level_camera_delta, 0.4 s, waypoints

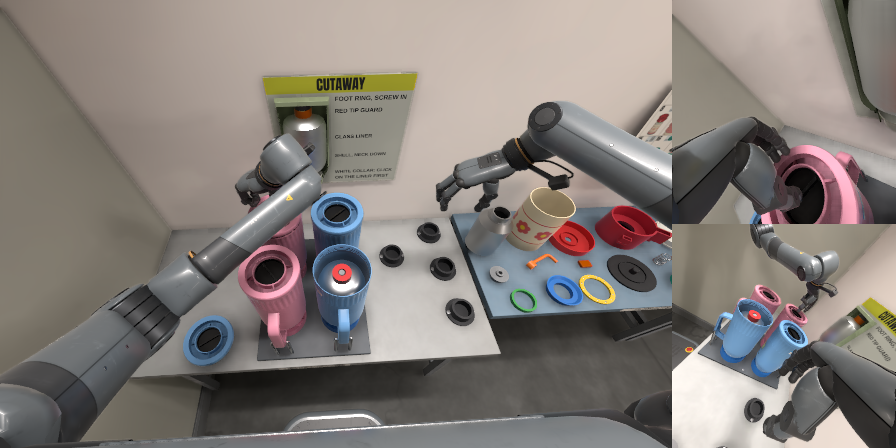R 287 491 434, 0 100 0, -99 0 15, 60, tips 17 8 124, 27 85 125, 6 85 125, -13 40 67. L -179 538 480, 1 100 0, 89 0 -45, 46, tips 17 -15 124, 26 -78 125, 6 -78 125, -13 -40 67. Base. Camera 869, 0 79 61, 100 0 0

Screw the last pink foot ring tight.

R500500500500500500501t500500500i500500500m500500500r500500500 L500501499500500501501t500500500i500500500m500501500r500500499 B500500500
